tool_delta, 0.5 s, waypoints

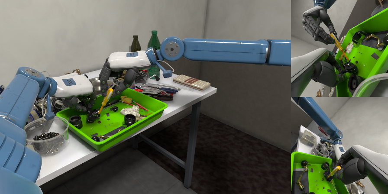R -133 351 751, -47 88 13, -89 -46 -9, 0, tips 21 53 176, 33 80 178, 8 65 173, -14 61 80, -31 59 72. L -240 441 805, 1 84 54, -81 32 -49, 0, tips 24 -53 176, 25 -80 177, 9 -64 89, -14 -61 79, -31 -59 73. Camera 492, 0 44 90, 100 0 0

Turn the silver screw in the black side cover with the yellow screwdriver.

R500501506503503472500t505521493i496480492m500499499r499500500l501500500 L504502506499500500500t504477492i503526489m500500500r499500500l501500500
